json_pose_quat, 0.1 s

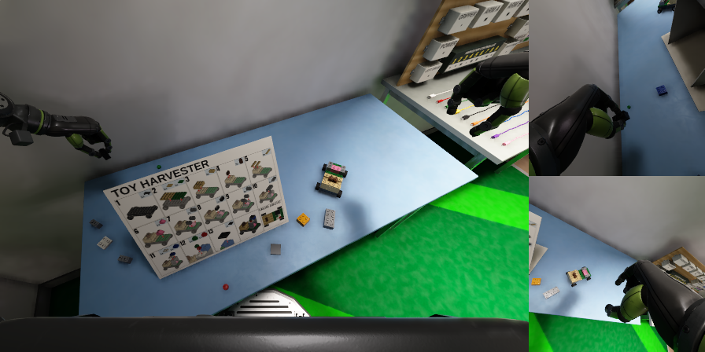R 401 -359 1173, -1 0 -100, 99 17 -1, 27, tips 15 17 124, 15 76 125, 6 43 74, -10 41 66, -21 39 60. L 517 479 956, -1 0 -100, -71 70 1, 3, tips 16 -35 124, 16 -60 125, 7 -45 62, -10 -43 56, -22 -42 51. Base. Head 0 54. Camera 96 0 1417, 59 0 -81, 0 -100 0
{"right": {"position": [0.401, -0.359, 1.173], "rotation": [0.004, -0.645, -0.764, 0.002], "gripper": 0.027, "thumb": [0.015, 0.017, 0.124], "index": [0.015, 0.076, 0.125], "middle": [0.006, 0.043, 0.074], "ring": [-0.010, 0.041, 0.066], "little": [-0.021, 0.039, 0.060]}, "left": {"position": [0.517, 0.479, 0.956], "rotation": [0.002, 0.385, -0.923, -0.003], "gripper": 0.003, "thumb": [0.016, -0.035, 0.124], "index": [0.016, -0.060, 0.125], "middle": [0.007, -0.045, 0.062], "ring": [-0.010, -0.043, 0.056], "little": [-0.022, -0.042, 0.051]}, "base": [0.000, 0.000, 0.000], "head": [0.001, 0.943]}

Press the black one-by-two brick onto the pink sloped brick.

{"right": {"middle": [0.006, 0.043, 0.073], "ring": [-0.010, 0.041, 0.065], "little": [-0.021, 0.039, 0.059]}, "left": {"position": [0.502, 0.471, 1.006], "rotation": [0.003, 0.384, -0.923, -0.003], "gripper": 0.000, "thumb": [0.018, -0.051, 0.119], "index": [0.019, -0.044, 0.119], "ring": [-0.011, -0.042, 0.056], "little": [-0.021, -0.041, 0.052]}}
